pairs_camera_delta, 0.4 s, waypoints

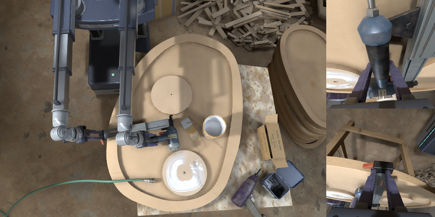R -335 142 1392, 55 12 82, -21 -94 28, 21. L -44 165 1387, 54 13 83, -17 -95 26, 38. Camera 1432, 0 -28 -96

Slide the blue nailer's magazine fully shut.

R: position x=+1 y=+0 z=-4 rotation rx=+0.0 ry=+0.0 rz=+0.1 grip=+1 | L: position x=+0 y=-2 z=-5 rotation rx=+0.3 ry=+0.3 rz=-0.2 grip=-38
